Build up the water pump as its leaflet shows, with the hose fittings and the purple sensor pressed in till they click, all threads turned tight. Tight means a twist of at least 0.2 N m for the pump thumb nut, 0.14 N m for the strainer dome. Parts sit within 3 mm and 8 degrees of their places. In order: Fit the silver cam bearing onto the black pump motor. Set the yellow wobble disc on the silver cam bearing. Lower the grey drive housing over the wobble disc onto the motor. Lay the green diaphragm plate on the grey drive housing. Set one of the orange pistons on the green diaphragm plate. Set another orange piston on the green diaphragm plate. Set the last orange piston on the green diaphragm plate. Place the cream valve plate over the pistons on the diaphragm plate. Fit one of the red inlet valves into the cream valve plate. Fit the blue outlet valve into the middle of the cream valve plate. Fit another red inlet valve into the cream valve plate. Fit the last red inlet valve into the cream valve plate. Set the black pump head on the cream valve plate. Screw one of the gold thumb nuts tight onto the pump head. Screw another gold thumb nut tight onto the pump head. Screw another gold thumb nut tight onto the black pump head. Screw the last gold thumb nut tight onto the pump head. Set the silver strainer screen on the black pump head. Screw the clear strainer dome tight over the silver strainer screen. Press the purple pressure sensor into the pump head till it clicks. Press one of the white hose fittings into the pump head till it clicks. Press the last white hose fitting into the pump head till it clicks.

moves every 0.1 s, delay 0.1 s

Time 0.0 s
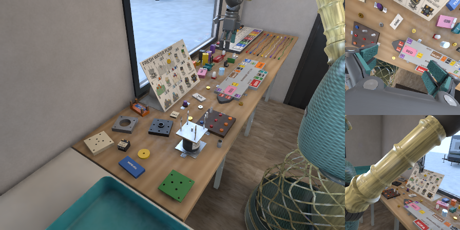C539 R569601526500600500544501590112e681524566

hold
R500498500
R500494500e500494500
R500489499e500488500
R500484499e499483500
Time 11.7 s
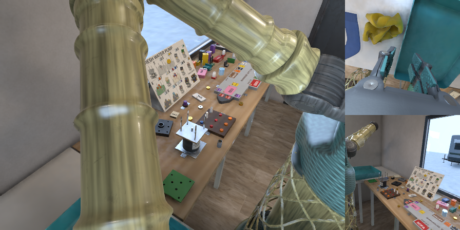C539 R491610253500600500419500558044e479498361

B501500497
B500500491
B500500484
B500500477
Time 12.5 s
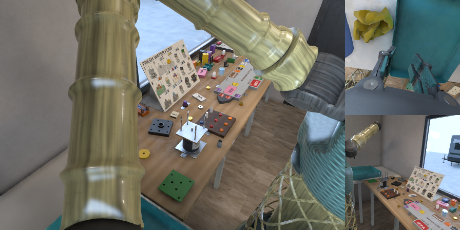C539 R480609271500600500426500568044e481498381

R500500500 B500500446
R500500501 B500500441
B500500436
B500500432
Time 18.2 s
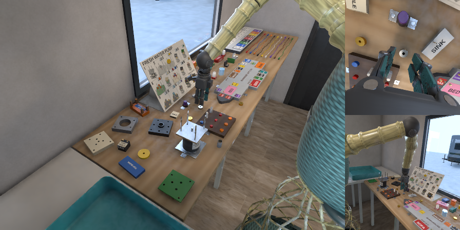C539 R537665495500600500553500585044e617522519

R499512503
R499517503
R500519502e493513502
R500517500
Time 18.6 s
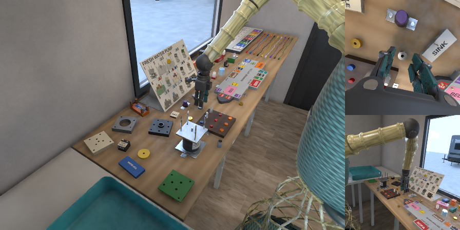C539 R537671497500600500553500585044e614526519

R500511500
R500506499
R500503499
hold
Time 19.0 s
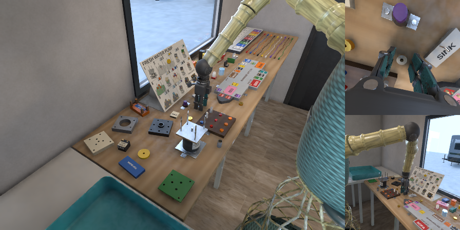C539 R537676497500600500553500585044e613528519

R500500500
hold
hold
hold
R500500500500500500471
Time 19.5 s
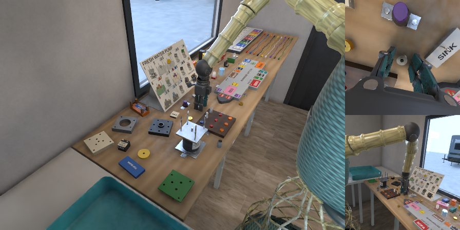C539 R537676497500600500553500585044e612528519

hold
hold
hold
hold
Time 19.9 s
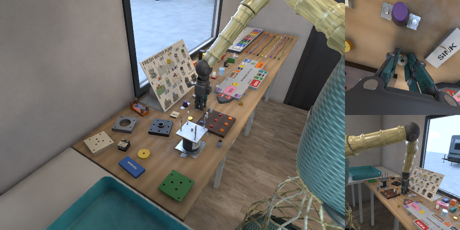C539 R537676497500600500553500585022e612528519

hold
R500495499500500500490
R500487499
R499474498e513486500
R499459496e519479499
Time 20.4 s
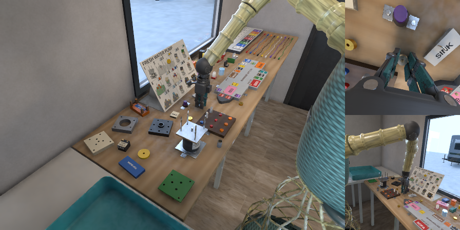C539 R537672497500600500553500585022e613526519

R498449489e518472495
R495446480e513469491
R492451469e504470487
R490459459500501499500e493473484
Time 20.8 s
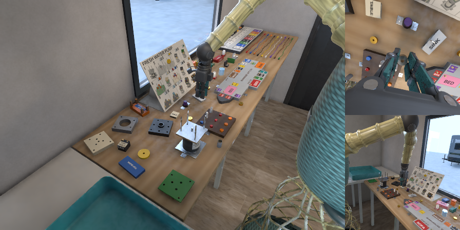C539 R536650490499600500553500585022e621515517

R488465452e485475482
R487470449e481477480
R487474447e478479478
R487475446e477480477
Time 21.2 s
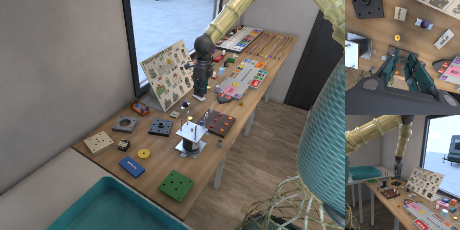C539 R530634466500600501554499584022e613501506

R487477444499501500500e475481476
R486480444e472484473
R486485444e471486472
R486489445e469489471
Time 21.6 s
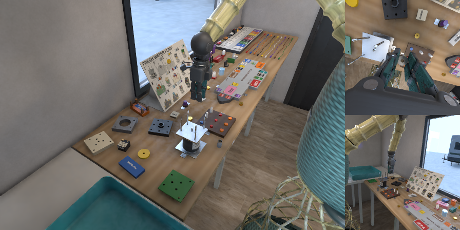C539 R524625442500600500555500584022e601492494

R488494450e470492473
R490499458e473496477
R492505469e478501482
R495508481e484503489
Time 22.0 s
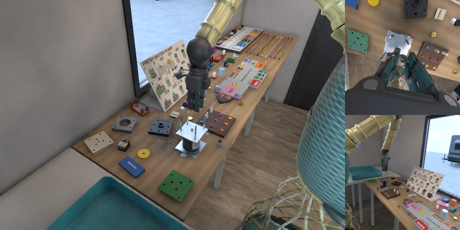C539 R520624424500600500555500584022e591490485

R498508491e490504495
R499506496e494503498
R500504499e497502499
R500501500e499501500
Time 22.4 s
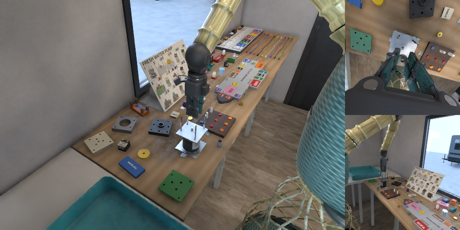C539 R519627420500600500555500584022e586491481

hold
hold
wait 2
R499507501
R497516502
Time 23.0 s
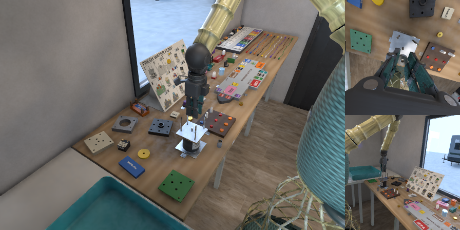C539 R519628420500600500555500584022e586491481

R498527501e484514497
R499534500e480517496
R500531500e482515495
R500520500e488510496
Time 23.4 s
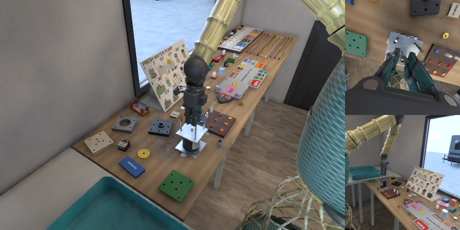C539 R518642421500600500555500584022e578498480

R501511500e493505497
R500505500e496503498
R500502499e499502499
Re500501500
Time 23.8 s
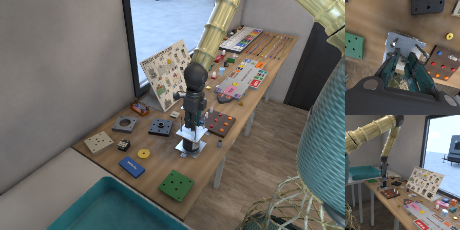C539 R519645421500600500555500584022e576500479

hold
hold
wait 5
R500500500
R499501500
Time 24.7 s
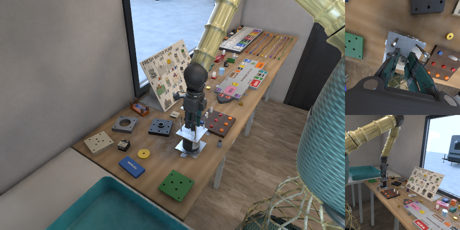C539 R519645421500600500555500584022e576500479

R499502500
R500504500
R501505500
R500505499
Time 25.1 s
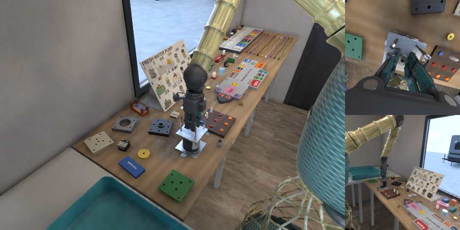C539 R518647421500600500555500584022e575501479

R500505499
R500505500
R500505500
R500505500
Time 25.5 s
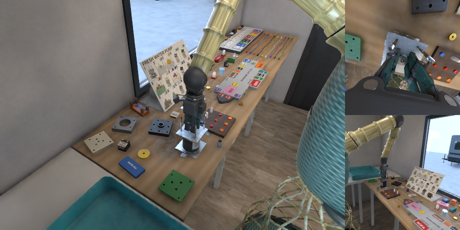C539 R518649421500600500555500584022e573502478

R500505500e497503500
R500504499e497504500
R500503500e498502499
R501502500e499501499
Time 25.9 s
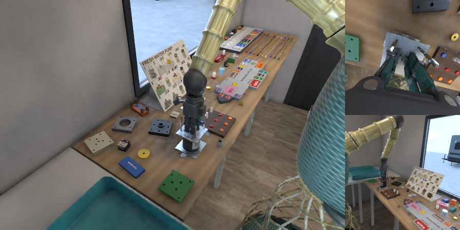C539 R518651421500600500555500584022e572503478

Re499501500
hold
R500501500
R500501500501501500518
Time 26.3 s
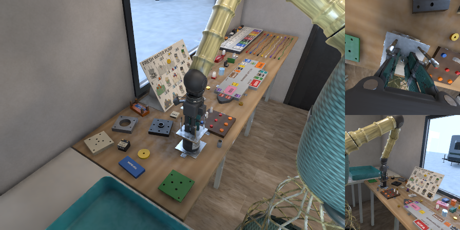C539 R518651421500600500555500584022e572503478

hold
hold
hold
hold
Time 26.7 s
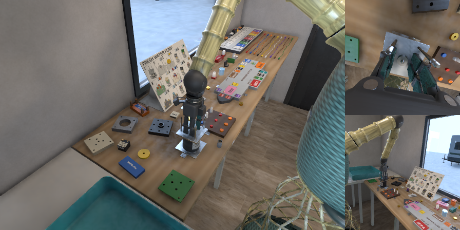C539 R518652421500600500556500583040e572503477

hold
R500495499
R500488500
R500475500e516490508
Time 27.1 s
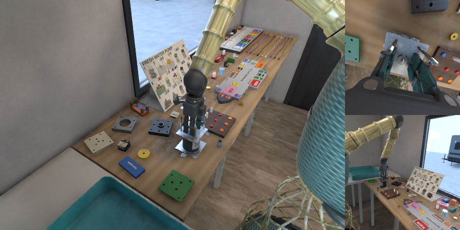C539 R518649421500600501555500583040e573501477

R500460500e524483510
R500455500e526479508
R499458499e523481505
R490468497500497499500
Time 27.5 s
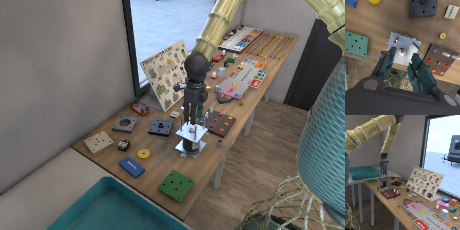C539 R518631421499600501555500583040e584493481

R476480494500494499500
R460491491500488500500
R448500487500478500500e471527496
R444508486500472500500e465538496
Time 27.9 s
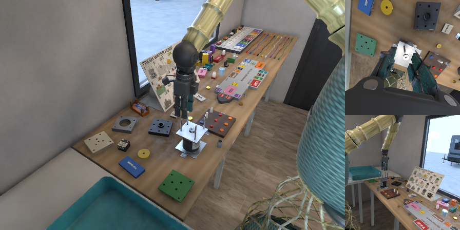C539 R503625417500600501537499593040e577498479

R443517487499470500500e462541492
R446525487499469500500e461544489
R451533487500469501500e463547488
R458539489500470502500e467547488
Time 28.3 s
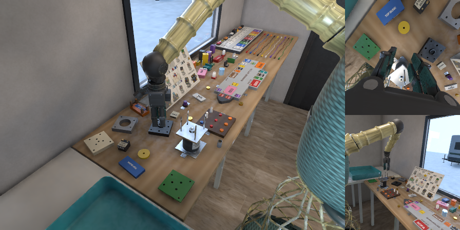C539 R479635411501600500492500600040e561518475

R466541492500473502500e472544488
R474539494500478501500e478538489
R482536495500484501500e483533491
R488529497500491502500e489523494
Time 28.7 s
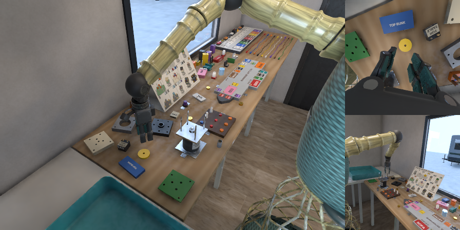C539 R467652409501600500459501591040e550535470

R494522498500496502500e493516496
R498514499500498501500
R499508500
R500504500
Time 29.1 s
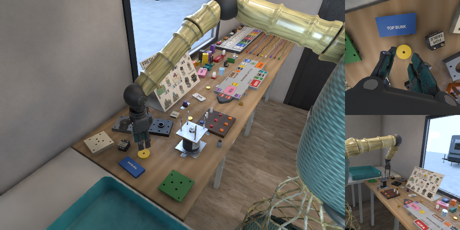C539 R465659408500600500455500589040e548540469

hold
hold
hold
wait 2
R500509501500500500532
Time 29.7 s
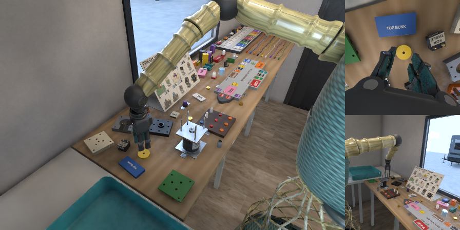C539 R465660408500600500455500589040e548540468

R500518502
R499527503e495519499
R499530503e495521499
R500527501e494518496
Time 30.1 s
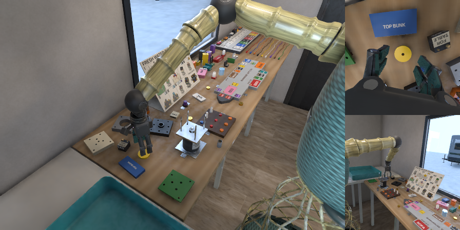C539 R465669409500600500455500590072e546548468

R500518500e496512497
R501510500e498507499
R500505500e499503499
R500502500e500501500
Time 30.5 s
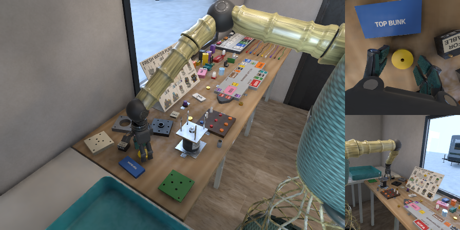C539 R465676410500600500455500589072e545551467

Re500500500
hold
hold
hold
R500500500500500500471
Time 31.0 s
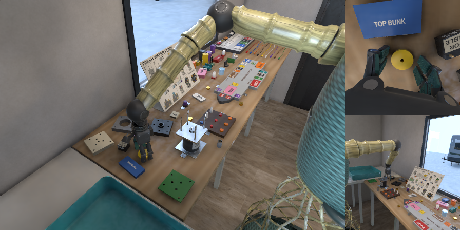C539 R465676410500600500455500589072e545551467

hold
hold
hold
hold
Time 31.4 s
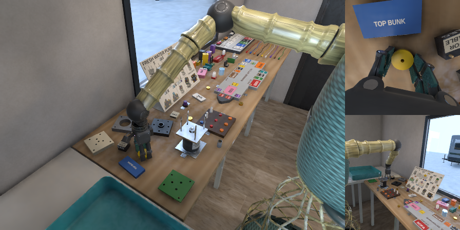C539 R465676410500600500455500589051e545551467

hold
R500495500
R500486500
R501471500500502500500e505482504
R503455500500507500500e509471506
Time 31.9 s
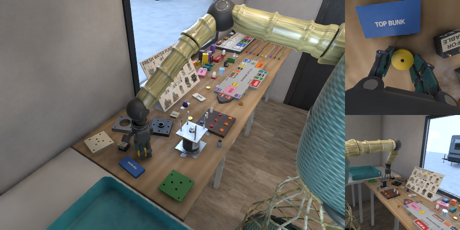C539 R465672410500600500456500590051e546547468

R508445502500514499500e514460507
R514440503500521499500e518453507
R522441504500526499500e523450509
R531445506500528499500e528449511
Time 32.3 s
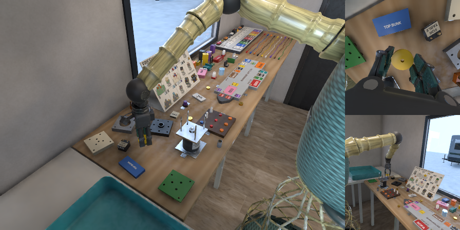C539 R468651410499600500475500597051e552532470

R540453509500528499500e533449512
R549462511500528499500e536452512
R556473511500528499500e538457513
R559483512500528499500e538461512
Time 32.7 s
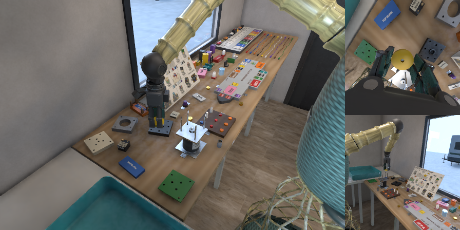C539 R485630414499600500517500599051e566509476

R558493512500525499500e535468509
R554500512500520498500e530475508
R544508509500513498500e520485506
R530517506500507499500e507496503
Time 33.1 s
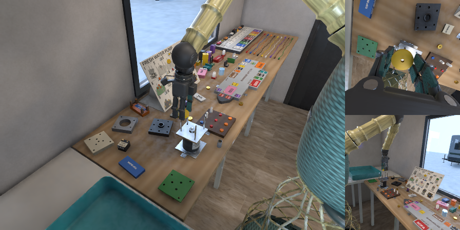C539 R512626420499600500553500585051e584493481

R517527503e494506500
R506535501e484514497
R501535500e481516495
R500526500e485512496
